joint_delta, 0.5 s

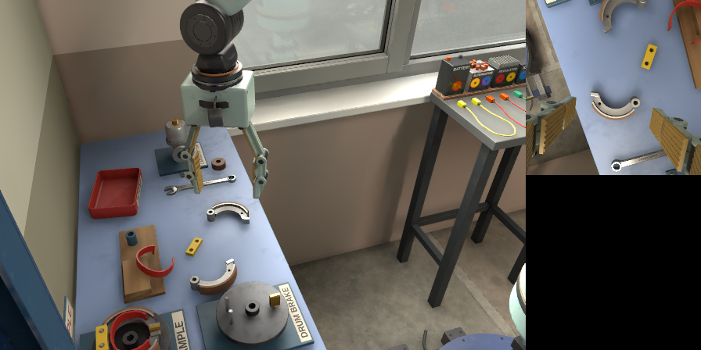R joints 33 42 107 2 32 -98, 659 -396 97, -1 2 -100, 89 -45 -2, 113. Torso joints 155. Camera 805 324 694, -23 -75 -62, -95 30 -1

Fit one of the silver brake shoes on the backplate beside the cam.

R496520509481462518500
